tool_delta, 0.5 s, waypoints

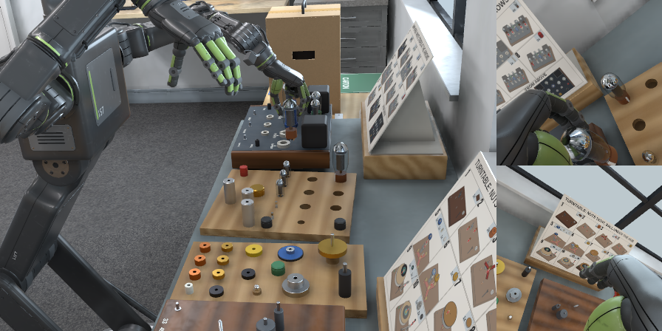R -94 283 939, 0 100 0, 92 0 -39, 96, tips 15 -12 123, 21 106 124, 4 106 125, -13 107 122, -28 104 102. L 74 541 1482, 1 100 0, -99 1 12, 33, tips 15 -21 124, 24 -70 126, 6 -70 125, -10 -41 56, -22 -41 52. Base. Camera 735, -3 42 91, 100 7 0

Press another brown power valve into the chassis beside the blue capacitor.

R501500500 L380522512500501535485t503470491i498516495m499514495r499500499l500499499 B500500500
